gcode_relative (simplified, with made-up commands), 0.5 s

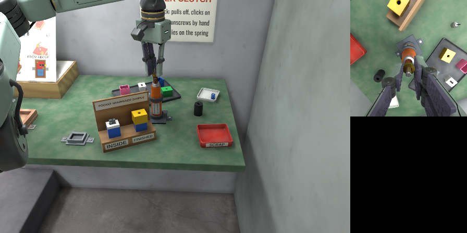R 723 50 942, 0 -1 -100, -2 100 -1, 18. Base. Camera 131 -399 1290, 69 44 -58, 54 -84 1

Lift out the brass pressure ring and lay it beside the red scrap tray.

G91 G1 X-6.1 Y-16.0 Z41.8 A0.0 B-0.1 C-2.1 S13.1
